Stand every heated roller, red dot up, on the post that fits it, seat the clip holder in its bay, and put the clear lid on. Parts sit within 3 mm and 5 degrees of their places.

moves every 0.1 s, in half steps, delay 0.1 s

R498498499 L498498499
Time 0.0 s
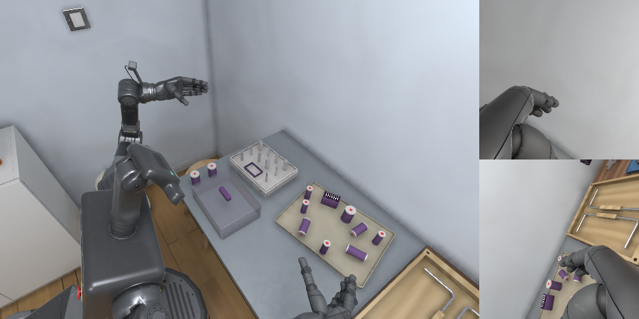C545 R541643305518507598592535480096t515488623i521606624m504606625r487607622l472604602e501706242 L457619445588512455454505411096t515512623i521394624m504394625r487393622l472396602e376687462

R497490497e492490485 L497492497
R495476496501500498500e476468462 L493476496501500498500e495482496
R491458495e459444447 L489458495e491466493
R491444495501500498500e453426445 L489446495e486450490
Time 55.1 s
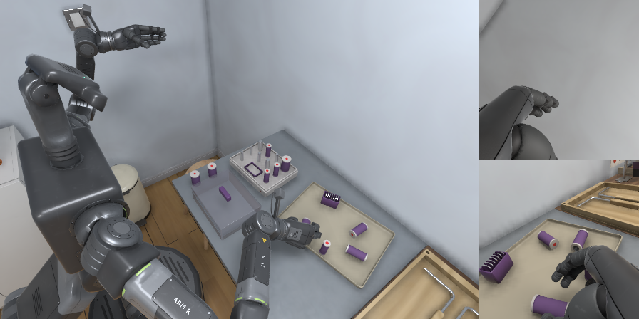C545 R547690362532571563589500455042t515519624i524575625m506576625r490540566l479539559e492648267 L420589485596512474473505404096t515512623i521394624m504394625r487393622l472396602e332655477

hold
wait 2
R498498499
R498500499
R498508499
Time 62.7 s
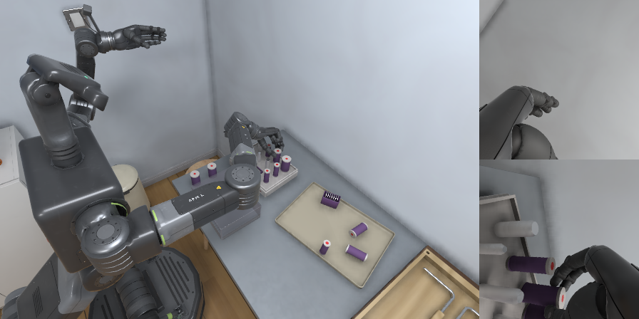C545 R531683440555575464558496581023t515529624i524567625m506568625r490543556l478542551e496637358 L420589485596512474473504404096t515512623i521394624m504394625r487393622l472396602e332655477

Rt500498500i500501500
Rt500498500i500502500m500502500
Rt500498500i500503500m500503500
Rt500494500i500505500m500505500r500499501l500499501
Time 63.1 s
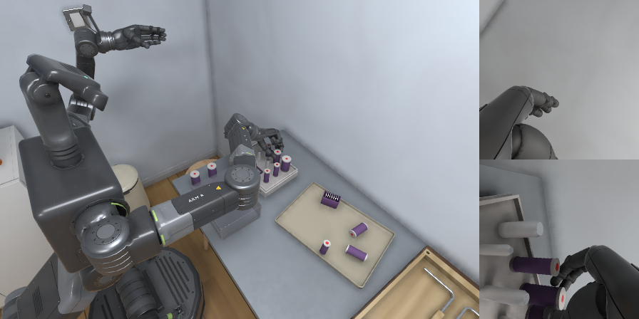C545 R531684440555575464558496581027t515527624i524568625m506570625r490543556l478542551e496638358 L420589485596512474473505404096t515512623i521394624m504394625r487393622l472396602e332655477

Ri500503500m500503500r500500503l500500503
Ri500502500r500499504l500499503
Rt500498500r500497505l501498506
Rr500498506l500499503
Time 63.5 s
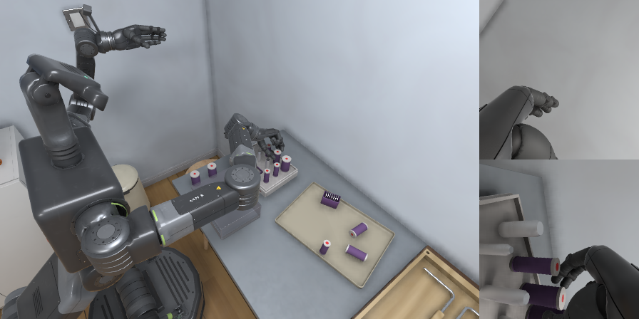C545 R531684440555575464558496581036t515522624i524572625m506574625r490543559l478541553e496638358 L420589485596512474473505404096t515512623i521394624m504394625r487393622l472396602e332655477

Rl500500503
Rr500501503l500500502
Rr500500502
hold
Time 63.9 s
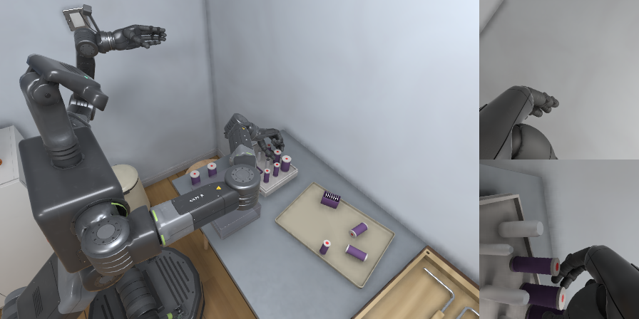C545 R531684440555575464558496581037t515521624i524573625m506574625r490541565l478540558e496638358 L420589485596512474473504404096t515512623i521394624m504394625r487393622l472396602e332655477

Rl501500501
hold
Rl501499501 Li501500500r500508501l500501501
Li502500500m501500500r500538496l502520507
Lm502500500r502563471l505552499
Li502500500r502554450l507563471
Lr502528451l505543452
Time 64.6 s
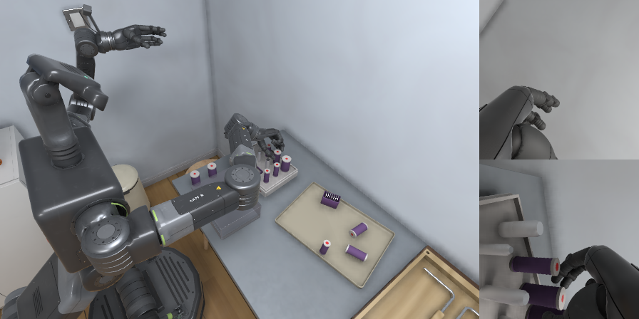C545 R531684440555575464558496581037t515521624i524573625m506574625r490540566l479539560e496638358 L420589485596512474473504404096t515512623i523395624m505394625r487432616l474419609e332655477

Lr501505472l502514460
Ll500500484
Lr500500497l501500498
R499490498 L504502493t500495501i500509501m500506500l501500497
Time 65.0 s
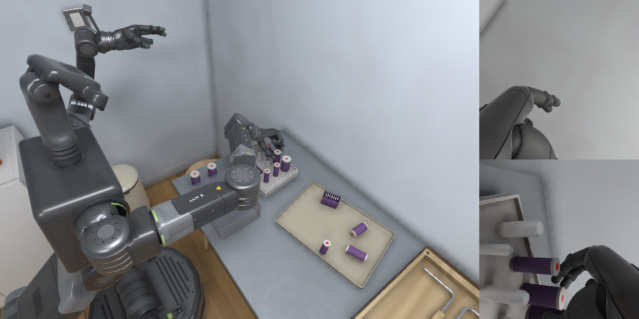C545 R531684440555575464558496581037t515521624i524573625m506574625r490540566l479539560e496638358 L420589485596512474473504404096t515512623i524395624m506394625r490460568l478461562e332655477

R499476498 L511508484501504502500t500489501i500514501m500511500r500500499
R499456487505504504500e509474490 L520526473504508507500t500489501i500514500m500512500
R498442470512508510500e520468468 L530546461507510512500t500487500i500511500m500512500
R496432441522514517500e536470440 L540568449508512515500t500488500i500512500m500512500
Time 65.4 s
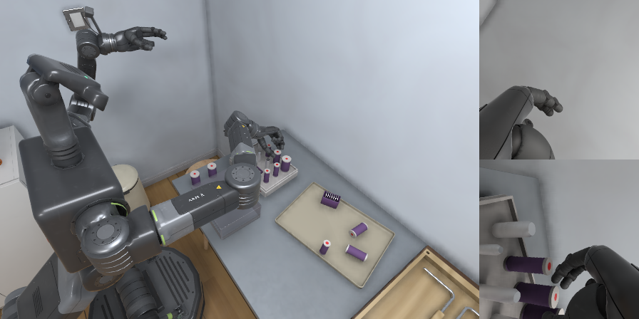C545 R531680439554576464559496581037t515521624i524573625m506574625r490540566l479539560e496635358 L422591483595515472471505404082t515503624i524408625m506404625r490460566l479461560e332656477

R493428409534522526500e547478401 L549584439510516517500t500487500i500506500m500512500
R492432383542528535500 L552594436511518520500t500494500i500505500m500510500
R491434373547532538500 L554596434511518520500t500495500i500504500m500505500
R489442366549534541500 L552600436511516520500t500497500m500503500
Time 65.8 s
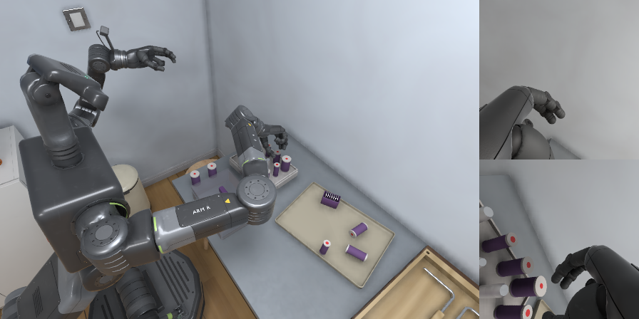C545 R529667424537590476570490571037t515521624i524573625m506574625r490540566l479539560e505631339 L431608472589527464461507408056t515489624i524418625m506418625r490460566l479461559e334662475

R487446363551534542500 L552602436509516519500t499500500i500501500
R487454363550534543500e501514338 L551602438511516520500t500493500i500503500m500505500r500500499l500499499
R488458361550534543500 L554602436511518520500t500498500i500501500m501501500r500500499l500499500
R488466368547532540500 L554602436511518520500t500495500i500503500m500502500
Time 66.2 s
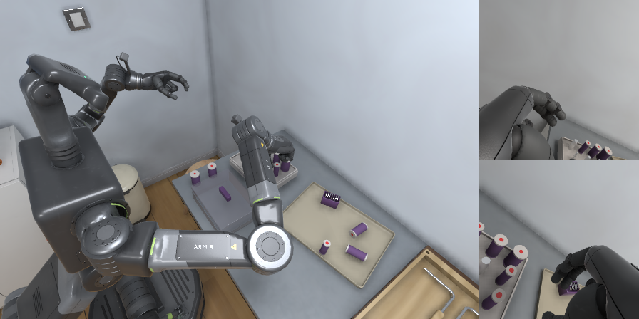C545 R526657399509600505586490550037t515521624i524573625m506574625r490540566l479539560e509634309 L441629459580541457450507414051t515487624i524421625m506421625r490460566l479461559e336667473

R488474382543528537500 L552602436509516519500t500501500i500499500m500498500r500500501l500500501
R489484407534522528500 L551602440509516519500
R492492435523516521500 L551602440509516519500t500502500
R493498465513508512500 L550602442511516520500
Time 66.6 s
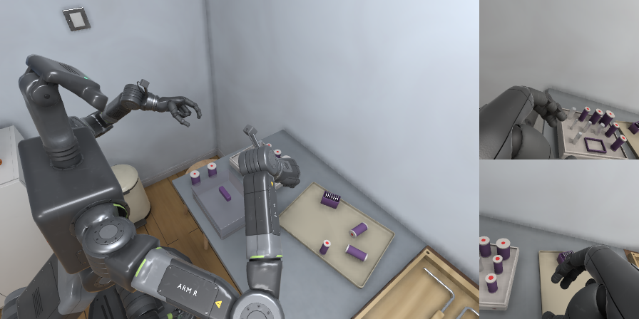C545 R523651377489593534595500531037t515521624i524573625m506574625r490540566l479539560e501636279 L451651446568554451439505421047t515484624i524422625m506422625r490460566l478461560e344674472

R498500487507504506500 L550602442511516520500
L547598445510516517500
L539588451508512515500
L529570463505510510500
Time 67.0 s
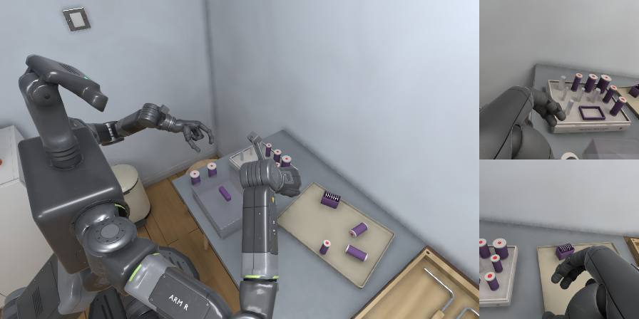C545 R522651373485590540596504527037t515521624i524573625m506574625r490540566l479539560e498636273 L461672435554566448430502429049t515485624i524422625m506421625r490460566l478461560e355683467

L520550474504506507500
L510528488
L501510496501500502500
hold
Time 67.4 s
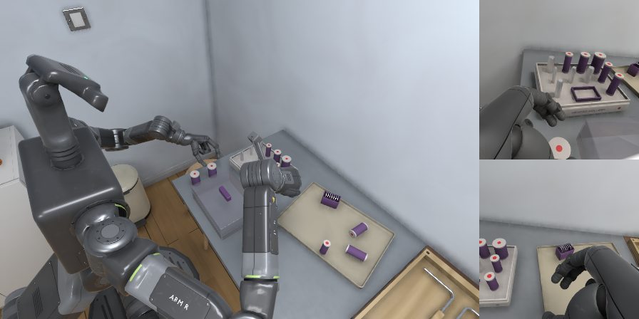C545 R522651373485590540596504527037t515521624i524573625m506574625r490540566l479539560e498636273 L466683429548570448426500432049t515485624i524422625m506421625r490460566l478461560e360688463

hold
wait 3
L496496501
R496498501
hold
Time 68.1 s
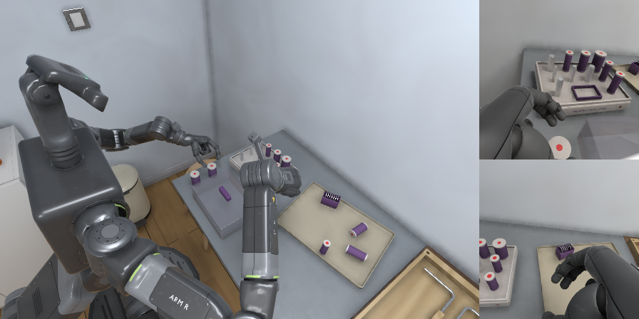C545 R522651373485590540596504527037t515521624i524573625m506574625r490540566l479539560e498636273 L466684429548571448426500432049t515485624i524422625m506421625r490460566l478461560e360688463

hold
L498498499
hold
L498502499
L498512501
L498526501501502498500
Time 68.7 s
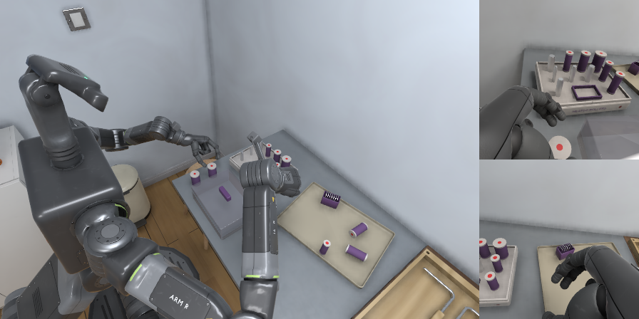C545 R522651373485590540596504527037t515521624i524573625m506574625r490540566l479539560e498636273 L466684429548571448426500432049t515485624i524422625m506421625r490460566l478461560e360688463

L498536501
L496536501t500498500i500501500m500501500
L496532501t501493499i500503499m500503499r500500498l501500499
L498522501t500498500i500501500m500501500r500500499
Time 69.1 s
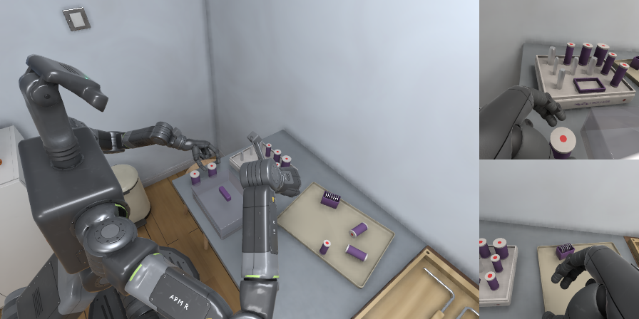C545 R522651373485590540596504527037t515521624i524573625m506574625r490540566l479539560e498636273 L465691429548571448426500433048t515484624i524422625m506421625r490460566l478461560e356690461

Lt500495500i500503500m500503500
Lt500501500i500501500m500501500r500500501l500500501
L498498499t500497500l500500501
Lt500499500i500502500m500502500
Lt500496500i500504500m500504500
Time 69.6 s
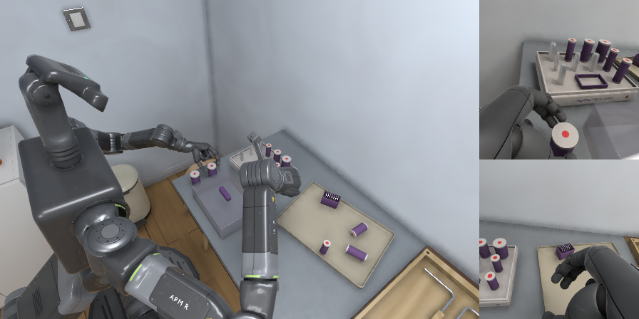C545 R522651373485590540596504527037t515521624i524573625m506574625r490540566l479539560e498636273 L466693429548571448426501433041t515480624i524425625m506424625r490460566l479461560e354690460

Lt500496500
Li500504500m500505500
Lt500497500i500504500m500504500
Lt500501500i500504500m500504500
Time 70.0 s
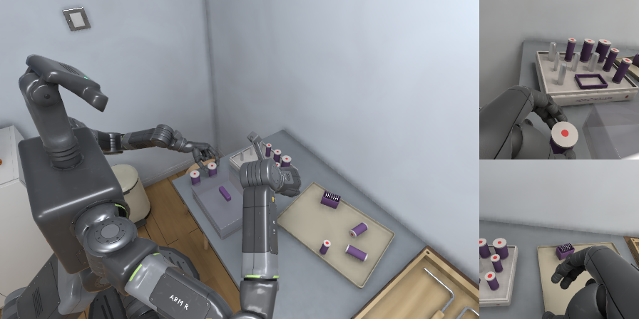C545 R522651373485590540596504527037t515521624i524573625m506574625r490540566l479539560e498636273 L466693429548571448426501433033t515477624i524429625m506429625r490460566l479461560e354690460

Lt500498500i500499500m501500500
Lt500493499i499501500m500501500r500500498l500500498
Lt501488498i499502500m500503499r500500497
Li499504499l501500497
Lt500489498i500507499m500507498r500500497
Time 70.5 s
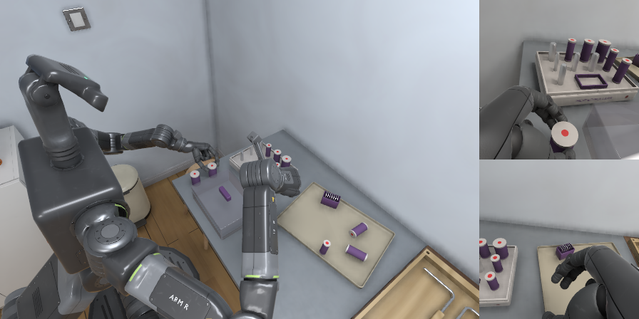C545 R522651373485590540596504527037t515521624i524573625m506574625r490540566l479539560e498636273 L466693429548571448426501433031t516475624i523429626m506429625r490460564l479461558e354690460

Lr500500497l501499497
hold
Lr500500497l500500498
Lt501488497r500500497l500500498
L498496499
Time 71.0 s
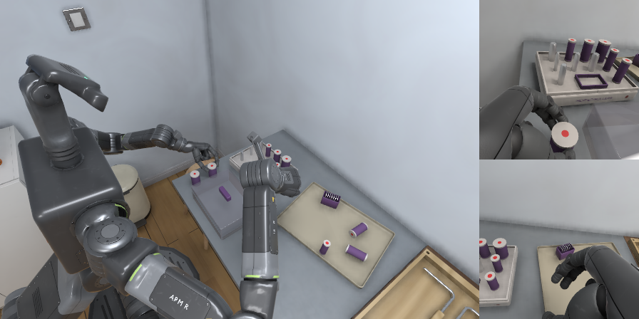C545 R522651373485590540596504527037t515521624i524573625m506574625r490540566l479539560e498636273 L466693429548571448426501433030t515475624i524431626m506430625r490460561l479460555e354690460

L498486499r500499497l500499498
L500470500
L508448500500496500500
L518430501500492500500r500499499l500499499
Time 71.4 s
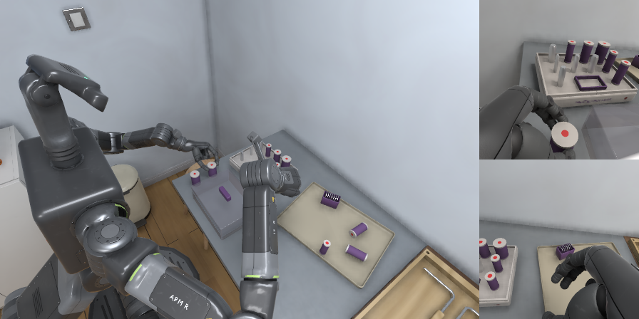C545 R522651373485590540596504527037t515521624i524573625m506574625r490540566l479539560e498636273 L466691429548571448426500433030t515475624i524431626m506430625r490459557l478459552e355690461

L539416501500486500500e594484512
L562414501499480502500e621480506
L585424501499472502500r499499499l500500499e643478489
L599440501500466500500e644476470
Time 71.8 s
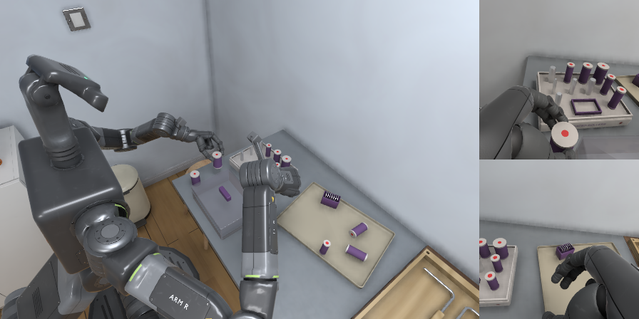C545 R522651373485590540596504527037t515521624i524573625m506574625r490540566l479539560e498636273 L473676430552571452432500426030t515475624i524431626m506430625r490459557l478458552e372687463

L610458500500462500500e637474458
L615470500500462500500e624466452
R496496499 L616486500500460500500e611450461
L614496501500460500500e599448460
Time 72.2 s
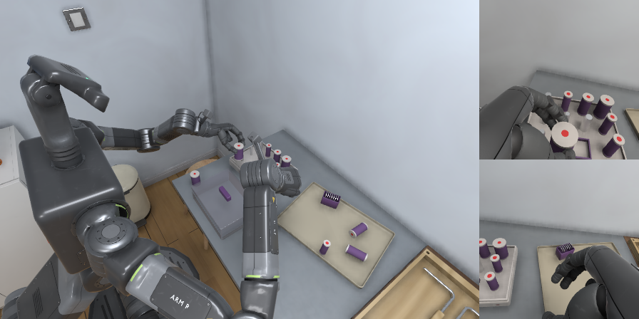C545 R522651373485590540596504527037t515521624i524573625m506574625r490540566l479539560e498636273 L495667430561571465452499412030t515475624i524431626m506430625r490458556l478458551e399682456

L601506504502464501500e584460453
L582510503502470501500e567472448
L555514503501480498500
L532512503501488498500
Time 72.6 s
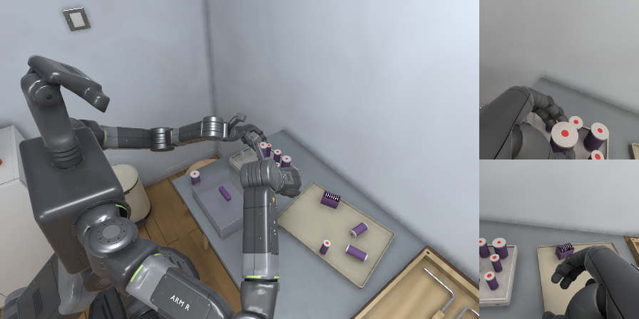C545 R522651373485590540596504527037t515521624i524573625m506574625r490540566l479539560e498636273 L517667431567572481474499403030t515475624i524431626m506430625r490458556l478458551e417673447

L513510504500494500500
hold
hold
L496498499501500498500
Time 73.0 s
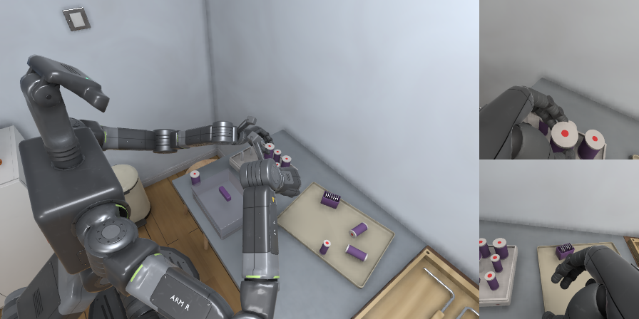C545 R522651373485590540596504527037t515521624i524573625m506574625r490540566l479539560e498636273 L521669432568572485480499402030t515475624i524431626m506430625r490458556l478458551e420672444

hold
hold
L498500501
L498504499501500498500
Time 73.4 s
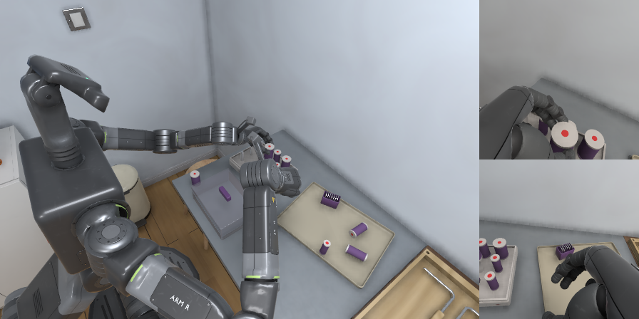C545 R522651373485590540596504527037t515521624i524573625m506574625r490540566l479539560e498636273 L521669431569571486480499402030t515475624i524431626m506430625r490458556l478458551e420672444

L496508499t502489497r500499500
L496508499
L498508501
L498510501
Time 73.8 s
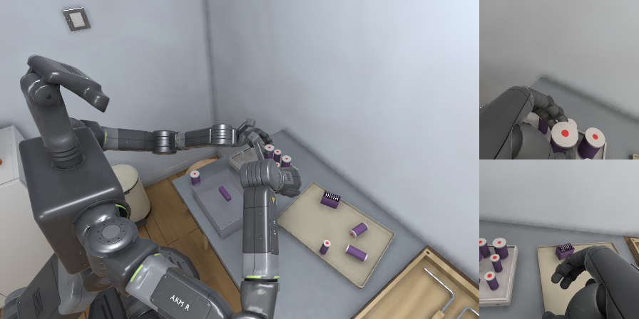C545 R522651373485590540596504527037t515521624i524573625m506574625r490540566l479539560e498636273 L521671431569571486480500402030t516475624i524431626m506430625r490457556l478458551e419673443

L498512501
L498510499
L498508499
hold
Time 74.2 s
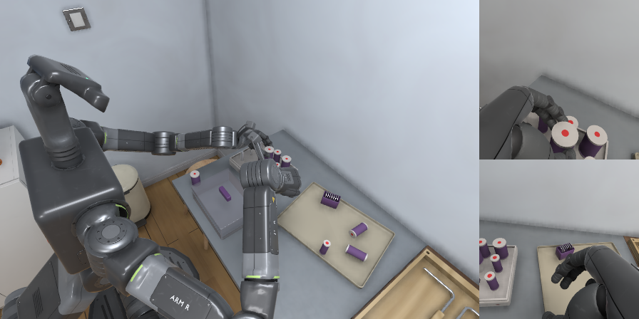C545 R522651373485590540596504527037t515521624i524573625m506574625r490540566l479539560e498636273 L521674431569571486480500402030t516475624i524431626m506430625r490457556l478458551e418675443

hold
hold
L496510501
L496522501
